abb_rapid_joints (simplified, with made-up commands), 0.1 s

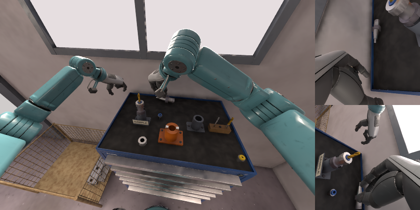R joints 85 13 -61 106 49 -98 27, 489 2 224, 24 -21 -95, 72 69 3, 13, tips 15 34 125, 22 62 127, 4 60 127. L joints 70 39 -46 81 66 -70 -34, 627 251 135, 31 20 -93, -55 84 0, 34, tips 15 -13 124, 15 -81 125, 6 -43 74. Torso joints 374. Base. Camera 131 4 478, 75 3 -66, 4 -100 0
T_ROB_R: MoveAbsJ [85.3,13.2,-60.9,105.6,48.9,-97.5,27.2], v10, fine, tool0;
T_ROB_R: g_MoveTo 12.7;
T_ROB_R: Set_thumb [14.8,33.6,125.2];
T_ROB_R: Set_index [21.7,62.5,127.4];
T_ROB_R: Set_middle [3.7,60.2,126.9];
T_ROB_L: MoveAbsJ [69.7,39.1,-46.4,81.2,66.1,-70.3,-34.1], v10, fine, tool0;
T_ROB_L: g_MoveTo 34.1;
T_ROB_L: Set_thumb [15.3,-13.0,124.4];
T_ROB_L: Set_index [15.4,-80.9,125.2];
T_ROB_L: Set_middle [6.1,-43.4,74.2];
Set_torso [374.1];
Set_base [0.0,0.0,0.0];

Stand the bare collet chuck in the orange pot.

T_ROB_R: MoveAbsJ [83.2,15.3,-61.0,103.7,47.9,-92.8,31.0], v150, fine, tool0;
T_ROB_R: g_MoveTo 71.3;
T_ROB_R: Set_thumb [14.7,2.7,124.5];
T_ROB_R: Set_index [21.3,90.4,125.7];
T_ROB_R: Set_middle [3.7,91.1,125.0];
T_ROB_L: MoveAbsJ [69.6,39.1,-46.4,81.2,66.0,-70.2,-34.2], v10, fine, tool0;
T_ROB_L: g_MoveTo 33.9;
T_ROB_L: Set_thumb [15.4,-12.7,124.4];
T_ROB_L: Set_index [15.5,-81.0,125.1];
T_ROB_L: Set_middle [6.1,-43.4,74.7];
Set_base [-0.1,-0.2,0.0];
